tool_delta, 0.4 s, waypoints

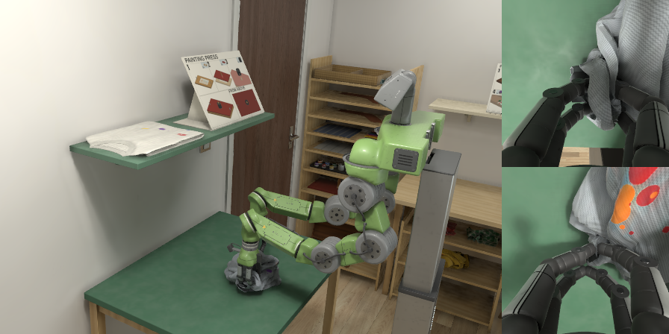R 74 1011 1799, 0 100 0, -50 -1 -87, 0, tips 18 7 143, 18 22 144, -18 4 147, -18 -5 147. L 39 1003 1569, -1 100 0, 49 0 87, 4, tips 18 31 145, 18 11 140, -18 10 141, -18 29 145. Base. Camera 1854, 2 33 94, 100 -5 0

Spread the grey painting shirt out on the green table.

R504487450500501499500t500522483i500462479m500458465r500542465 L496491450500499499496t500469488i500528475m500528475r500460482 B500500500
